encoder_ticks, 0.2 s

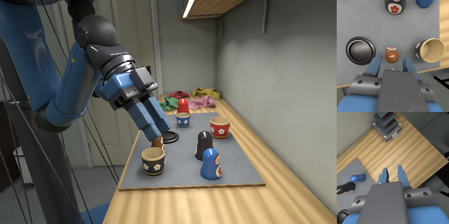R joints 30 5 133 0 -102 0, 460 -436 296, 51 -29 -81, -50 -87 0, 28. L joints -40 -2 112 -7 -91 20, 406 -25 126, 32 -11 -94, -33 -94 0, 60. Torso joints 763. Base. Camera 498 -786 449, -4 95 -32, 100 3 -6
2391,2101,3558,2050,893,2044,28,1589,2022,3323,1967,1011,2272,60,763,0,0,2048

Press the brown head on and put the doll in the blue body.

2391,2101,3558,2050,893,2044,28,1589,2021,3324,1968,1011,2271,60,763,0,0,2048
